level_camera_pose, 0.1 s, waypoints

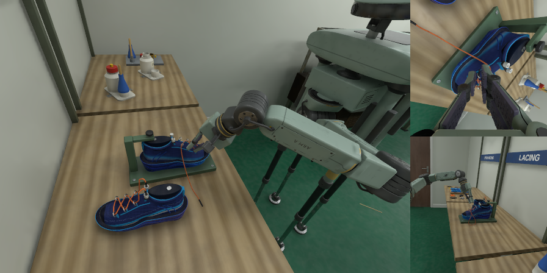R 12 430 469, -48 81 33, -76 -57 32, 10. Base. Camera 577, 6 64 77, 100 -10 0
R503607367452581533424443532010 B500500500

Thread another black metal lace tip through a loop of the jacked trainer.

R501611368452581534424442530010
